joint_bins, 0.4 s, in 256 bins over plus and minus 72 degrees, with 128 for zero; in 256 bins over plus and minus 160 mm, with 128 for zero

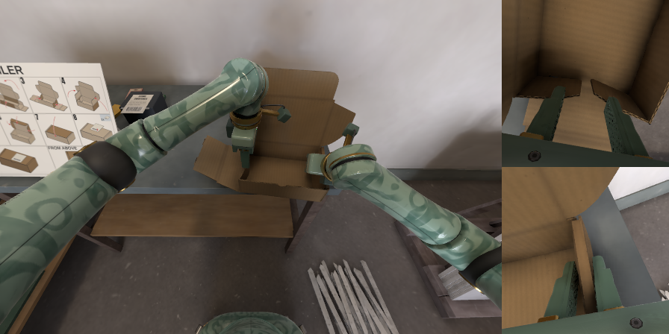R joints 44 38 -47 126 53 -115 101, 529 -197 40, 65 -7 -76, -14 -99 -3, 18. L joints 79 7 -63 82 115 -138 19, 530 10 76, 1 -1 -100, -99 15 -1, 44. Torso joints 238. Base. Head 0 52. Camera 184 1 465, 62 0 -78, 0 -100 0

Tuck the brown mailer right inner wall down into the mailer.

128 128 128 128 127 129 128 21 128 128 128 128 128 128 128 108 128 128 128 128 128 128
